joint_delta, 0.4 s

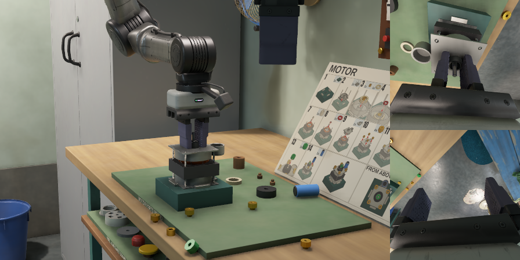R joints 52 61 -60 122 73 -95 55, 420 -300 361, 0 0 -100, 0 -100 0, 94. L joints 7 43 -54 122 30 -89 1, 271 196 135, 0 0 -100, -86 -51 0, 22. Torso joints 590. Base. Camera 400 -1014 418, -10 97 -21, 99 10 0

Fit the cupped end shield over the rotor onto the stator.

L498497497487495511496491
